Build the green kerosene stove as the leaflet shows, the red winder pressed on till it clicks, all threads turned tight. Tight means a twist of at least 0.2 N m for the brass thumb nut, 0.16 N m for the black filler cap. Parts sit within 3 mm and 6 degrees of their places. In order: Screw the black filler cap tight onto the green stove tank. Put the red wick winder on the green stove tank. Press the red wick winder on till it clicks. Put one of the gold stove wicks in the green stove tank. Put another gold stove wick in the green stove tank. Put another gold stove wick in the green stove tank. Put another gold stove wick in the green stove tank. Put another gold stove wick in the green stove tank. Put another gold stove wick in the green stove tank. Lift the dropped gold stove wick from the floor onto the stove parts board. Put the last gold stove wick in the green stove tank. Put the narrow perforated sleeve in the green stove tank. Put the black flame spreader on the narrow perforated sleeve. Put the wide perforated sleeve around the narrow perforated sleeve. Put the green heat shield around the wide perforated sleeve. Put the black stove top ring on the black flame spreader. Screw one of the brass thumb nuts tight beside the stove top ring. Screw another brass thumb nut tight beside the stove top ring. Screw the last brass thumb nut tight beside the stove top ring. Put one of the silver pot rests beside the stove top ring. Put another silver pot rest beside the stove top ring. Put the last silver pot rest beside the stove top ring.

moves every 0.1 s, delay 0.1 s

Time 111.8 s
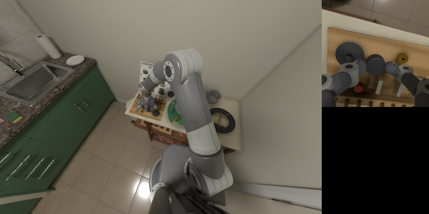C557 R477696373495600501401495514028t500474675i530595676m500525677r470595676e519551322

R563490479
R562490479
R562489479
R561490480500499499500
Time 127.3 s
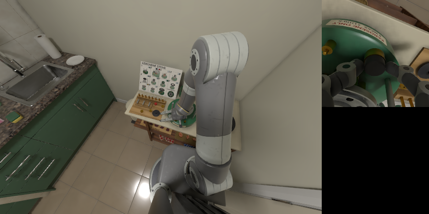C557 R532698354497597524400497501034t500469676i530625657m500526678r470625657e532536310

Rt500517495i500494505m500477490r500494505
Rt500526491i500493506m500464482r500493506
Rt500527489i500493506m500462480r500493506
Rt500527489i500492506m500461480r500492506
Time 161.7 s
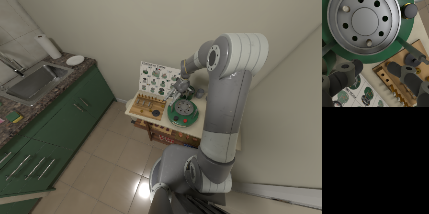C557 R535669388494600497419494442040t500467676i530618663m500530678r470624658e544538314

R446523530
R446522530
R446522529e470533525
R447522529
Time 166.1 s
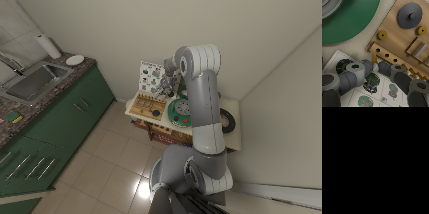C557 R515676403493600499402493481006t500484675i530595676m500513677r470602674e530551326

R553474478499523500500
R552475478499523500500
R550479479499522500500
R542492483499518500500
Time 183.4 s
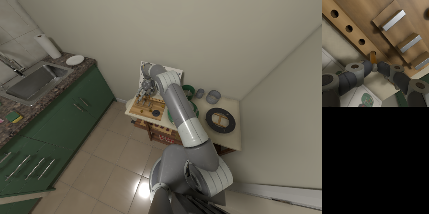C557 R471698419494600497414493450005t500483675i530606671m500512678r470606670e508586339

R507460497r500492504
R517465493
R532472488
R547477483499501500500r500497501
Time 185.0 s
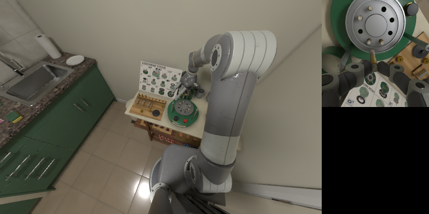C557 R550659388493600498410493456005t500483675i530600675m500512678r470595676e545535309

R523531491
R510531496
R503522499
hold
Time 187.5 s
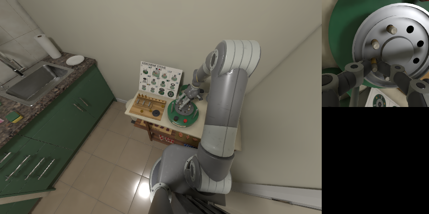C557 R558686385492600495410491457008t500481676i530600675m500513678r470595676e552545321

Rt500496500m500504500
R500498500t500488500i500512493m500514500r500514493
R500487500t500487500i500515491m500515500r500520489
R500474500t500491500i500514491r500520488
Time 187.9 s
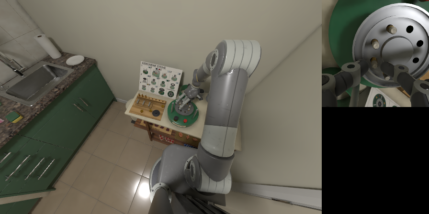C557 R558685385492600495410490457024t500474676i530606672m500522678r470602673e552545321

R500458499i500509493r500515489
R499447500t500498500i500506495r500510492
R494449502i500505496m500501500r500507494
R486461505i500506495
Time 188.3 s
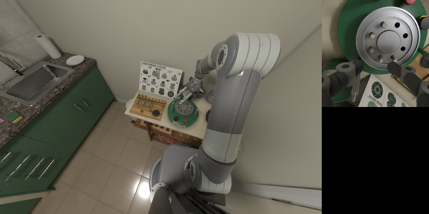C557 R558665385492600496410491457039t500468676i530615665m500530678r470621660e551537312

R473481511
R461498516500499500500i500505496r500501499e483505509
R451511519i500505496r500501499e479511516
R446517521500499500500e478516520
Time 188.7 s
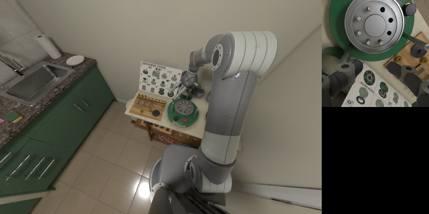C557 R544659390492600496411491456040t500467676i530619662m500530678r470624658e546535310

R445520520500499500500i500504496
R446520520501499499500i500503497
R446519520501499499500
R445519521501499500500
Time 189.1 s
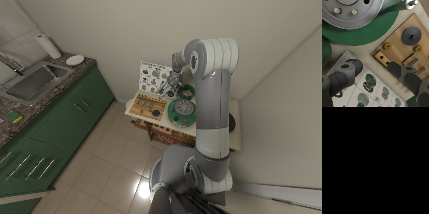C557 R521667399493600496411492455040t500467676i530624658m500530678r470624657e536543319

R445520521501499501500
R445520521501498500500
R445519521e469532517
R445520521501499500500e468536516
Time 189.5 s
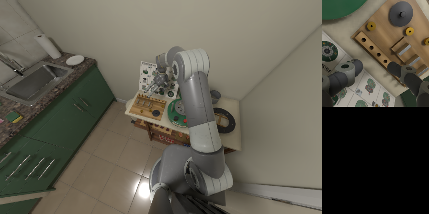C557 R496676409494600495412492453040t500467676i530625657m500530678r470624657e525556328

R446520521e471540515
R447520520501499500500
R452520518
R459521516502499501500
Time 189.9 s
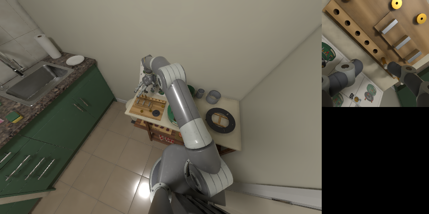C557 R472685418495600495412493452040t500467676i530625657m500530678r470624657e511574335

R475523511
R489522506
R497513502
hold
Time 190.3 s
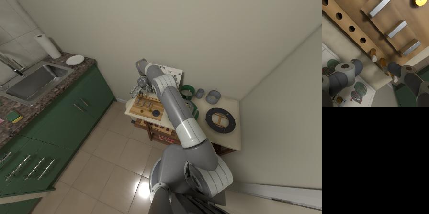C557 R463694421494600496413493452040t500467676i530625657m500530678r470624657e505591339

hold
hold
R500507501t500504500m500496500
R500515501t500505500m500495500
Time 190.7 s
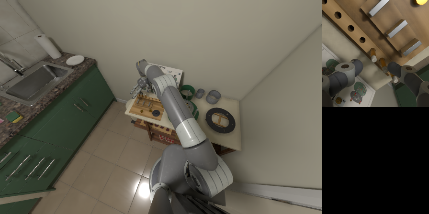C557 R462695422494600497413493452040t500467676i530625657m500530678r470624657e505591339

R500518501m500495500
R500515501t500505500m500495500
R500511500t500505500m500495500
R500506500m500495500
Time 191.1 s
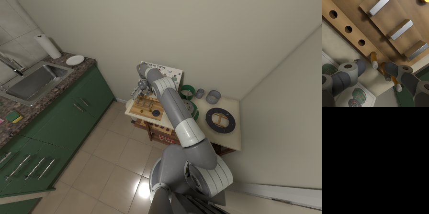C557 R462702422494600497413493452028t500473676i530625657m500524678r470624657e504596340

R501503500t500505500m500495500
Rt500504500m500495500
Rt500504500m500495500
Rt500504500m500495500
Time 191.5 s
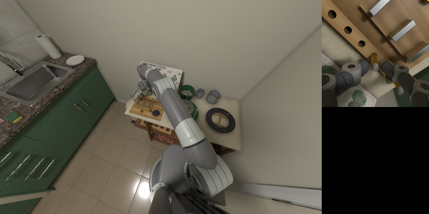C557 R463703422494600497413493452017t500478676i530625657m500518678r470624657e504597341

Rt500504500m500495500
Rt500504500m500495500
Rt500504500m500495500
Rt500501500m500497499
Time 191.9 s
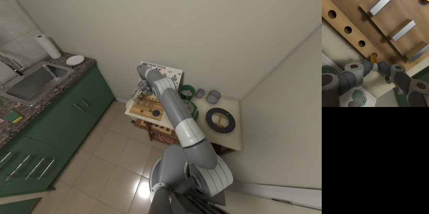C557 R463703422494600497413493452008t500482676i530625657m500513679r470624657e505597341

Rt500504498i500497503m500492496r500497503
Rt500507497i500493506m500487494r500493506
R500498500t500509496i500493506m500486493r500493506
R500489500t500509496i500492506m500486494r500492506
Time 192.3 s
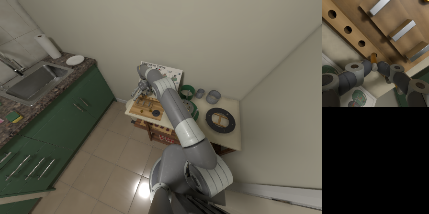C557 R463703422494600497413493452006t500482675i530620661m500512678r470620661e505597341

R500478499i500492506r500492506
R501470498t500509497i500492506r500492506
R504468497499502500500i500492505r500492505
R516474491499507499500i500492505r500492505
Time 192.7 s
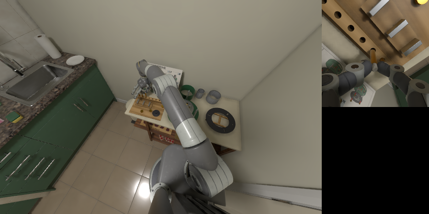C557 R463693422494600497413493452005t500483675i530611668m500512678r470611668e505591339

R530482483500513499500i500492505r500492505
R541485476500517500500i500492505r500492505e513449483
R546485473499520500500
R549485471499522499500
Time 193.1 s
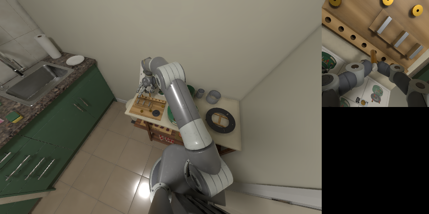C557 R477685414493600498404493471005t500483675i530602674m500512678r470601674e509572334

R552484469499523499500
R553483467499523499500
R554483467499524499500
R554484468499524500500
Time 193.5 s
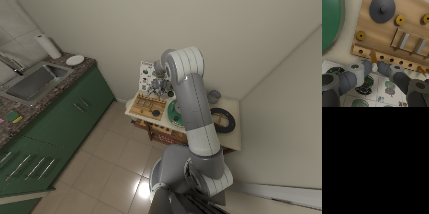C557 R499678400494600501400494507005t500483675i530600675m500512678r470599675e518552323

R554484468499523500500e516471473
R554483468499523500500
R553483468499524500500
R549487471499522500500
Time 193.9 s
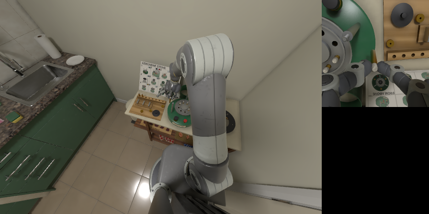C557 R523670386493600503410492542005t500483675i530600675m500512678r470599675e527538310

R541493475499518500500
R527503484499512499500
R514513492499506499500
R505513497
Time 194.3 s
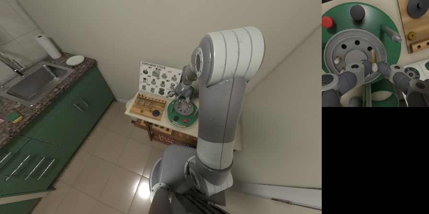C557 R538669376494600505422492562005t500483675i530600675m500512678r470599675e533531303

R502506499
hold
R500500500
hold
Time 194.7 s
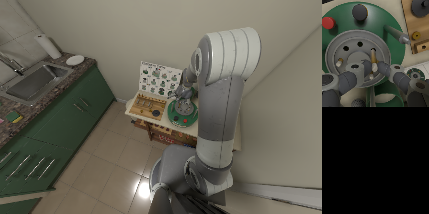C557 R540672376494600504423493563005t500483675i530600675m500512678r470599675e533532304

hold
hold
R499500500
hold
hold
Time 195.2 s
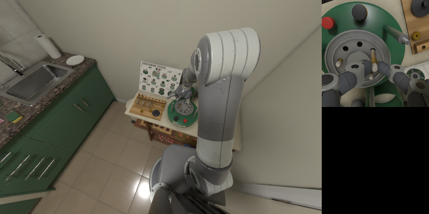C557 R539672376494600504423493563005t500483675i530600675m500512678r470599675e533533304

hold
R500500500501501499500
R500500501
R500500500502500499500
R500501500502500498500
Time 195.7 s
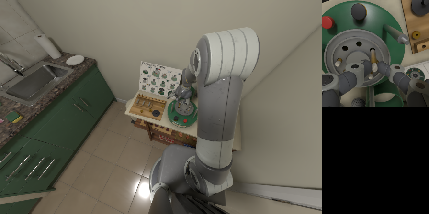C557 R539672376495600505423493563005t500483675i530600675m500512678r470599675e533532304

R500504500502500498500
R500507500
R500510500
R501512500
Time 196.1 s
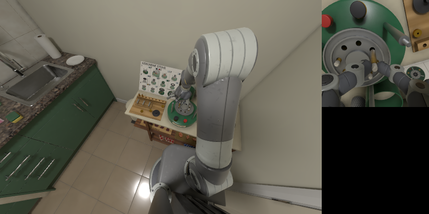C557 R539674376497600508423493563005t500483675i530600675m500512678r470599675e532533304

R500521500
R499531500e496514520
R500526500e496512516
R500517499
